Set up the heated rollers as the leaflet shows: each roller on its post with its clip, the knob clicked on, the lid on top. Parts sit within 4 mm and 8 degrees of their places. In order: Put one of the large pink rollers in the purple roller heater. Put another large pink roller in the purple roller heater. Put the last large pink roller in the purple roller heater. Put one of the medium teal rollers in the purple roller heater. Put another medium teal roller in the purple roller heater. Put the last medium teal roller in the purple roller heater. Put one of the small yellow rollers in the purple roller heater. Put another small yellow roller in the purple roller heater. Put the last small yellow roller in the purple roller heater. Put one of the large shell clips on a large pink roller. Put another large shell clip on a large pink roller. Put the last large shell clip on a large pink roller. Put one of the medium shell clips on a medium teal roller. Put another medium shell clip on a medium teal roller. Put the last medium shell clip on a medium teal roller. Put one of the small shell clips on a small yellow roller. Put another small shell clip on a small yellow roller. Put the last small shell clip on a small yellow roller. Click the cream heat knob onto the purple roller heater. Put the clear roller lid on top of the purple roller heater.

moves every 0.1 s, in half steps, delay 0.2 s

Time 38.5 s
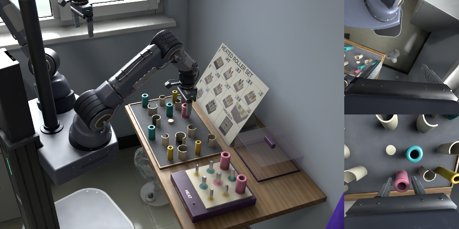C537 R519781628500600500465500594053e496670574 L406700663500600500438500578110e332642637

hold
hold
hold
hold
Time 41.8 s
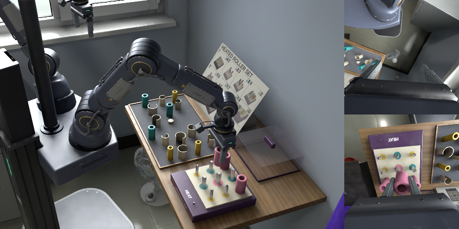C537 R545751517499600501464499593035e481649514 L406700663500600500438500578110e332642637

hold
hold
R498498500
hold
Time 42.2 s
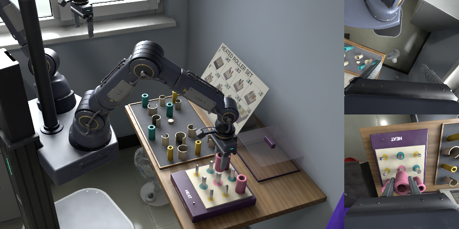C537 R546754515500600500465500594035e482650514 L406700663500600500438500578110e332642637

hold
hold
R498498502
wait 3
R498516500
R498534500
R498546500
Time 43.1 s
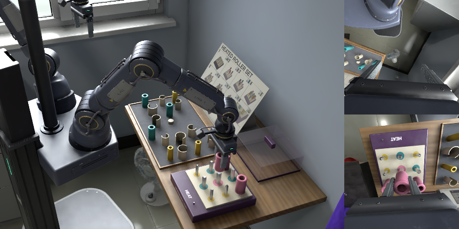C537 R546754515500600500465500594035e482650514 L406700663500600500438500578110e332642637

R498546500
R498554500
R498558500
R498546500
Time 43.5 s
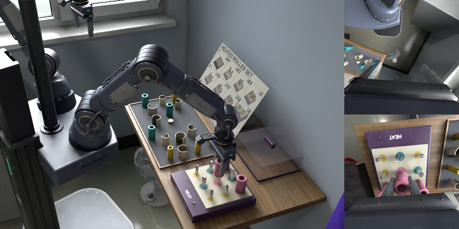C537 R546762515499600500465500594035e486653513 L406700663500600500438500578110e332642637

R498524500500500498515
R498508502
hold
R498502502
